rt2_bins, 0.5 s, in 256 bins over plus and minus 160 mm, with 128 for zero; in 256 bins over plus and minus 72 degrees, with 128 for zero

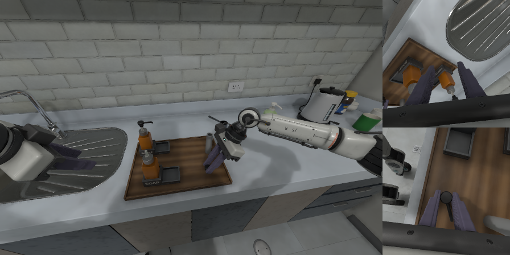R 459 -156 915, 1 46 -89, 100 -1 0, 25. L 451 236 1075, 52 -10 -85, 60 75 28, 50. Base. Camera 155 -18 1366, 78 -17 -60, -21 -98 0

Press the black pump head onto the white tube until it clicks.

0 134 185 184 126 128 114 254 128 128 128 128 128 128 155 128 128 128
